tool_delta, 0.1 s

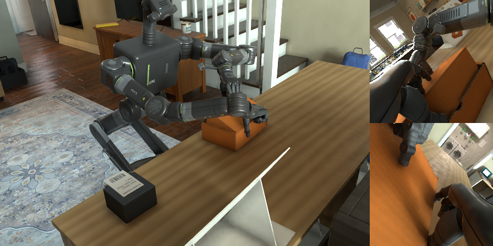R 234 669 1167, 17 97 20, 62 -26 74, 54, tips 15 -1 124, 15 94 126, 6 43 74, -10 41 66, -21 40 59. L 144 611 1266, 0 90 -44, -23 43 88, 50, tips 16 -2 124, 15 -90 126, 6 -44 74, -10 -40 66, -22 -39 60. Base. Camera 728, -3 48 88, 100 6 0

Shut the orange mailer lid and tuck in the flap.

R500500500500500500501t502500500i500501499m500500500r500500499l500500500 L499500501500500500496t497496500i500500500m500500500r500500499l500500499 B500500500
